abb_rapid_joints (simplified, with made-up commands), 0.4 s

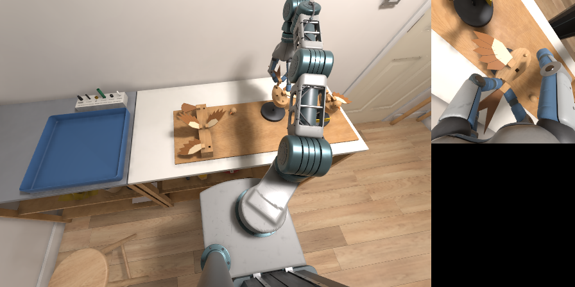R joints 47 -32 57 34 -17 105 -89, 612 -237 187, -27 0 -96, -1 100 0, 11, tips 0 -15 156, 96 0 156, 0 15 156, -96 0 156. Torso joints 583. Base. Head -8 61. Camera 5 154 737, 48 -7 -88, -14 -99 0
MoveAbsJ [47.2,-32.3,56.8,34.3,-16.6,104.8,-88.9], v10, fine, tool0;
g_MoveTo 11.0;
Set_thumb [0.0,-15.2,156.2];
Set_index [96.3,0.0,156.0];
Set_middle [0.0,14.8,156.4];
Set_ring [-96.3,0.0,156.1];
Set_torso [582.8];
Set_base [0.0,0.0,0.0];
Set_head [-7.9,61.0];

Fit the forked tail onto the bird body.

MoveAbsJ [49.6,-34.7,55.8,37.8,-15.6,101.3,-89.4], v40, fine, tool0;
g_MoveTo 0.0;
Set_thumb [0.0,-8.5,152.9];
Set_index [97.1,0.0,156.1];
Set_middle [0.0,3.3,150.3];
Set_ring [-97.1,0.0,156.1];
Set_base [0.2,0.0,0.0];
Set_head [-8.1,61.0];
